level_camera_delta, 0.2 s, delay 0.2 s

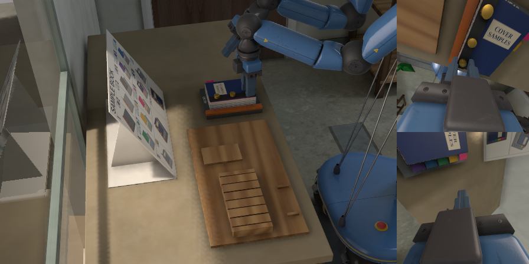R 45 1000 1604, -63 76 -15, -76 -64 -11, 0. L 108 1034 1434, 0 100 -1, -33 1 94, 25. Base. Camera 1109, -3 64 77, 100 5 0

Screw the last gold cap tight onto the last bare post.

L499500500500392501500 B500500500
